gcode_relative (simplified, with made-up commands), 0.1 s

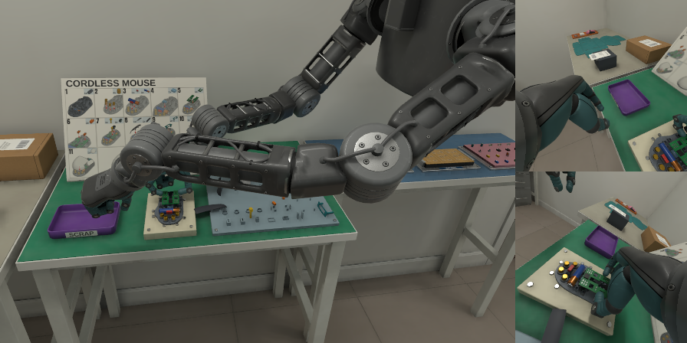R 625 -50 32, 3 10 -99, 100 0 3, 23, tips 16 21 106, 17 73 108, 6 44 66, -10 41 59. L 730 119 128, -6 -42 -90, -100 6 4, 10, tips 15 -29 125, 15 -64 125, 6 -43 75, -10 -40 66. Base. Camera 581 784 587, -19 -84 -50, -98 19 5

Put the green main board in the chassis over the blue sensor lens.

T1 G91 G1 X0.0 Y0.0 Z0.0 A0.5 B0.0 C-0.5 S18.9
T2 G91 G1 X0.0 Y0.0 Z0.0 A0.0 B0.0 C0.0 S9.4
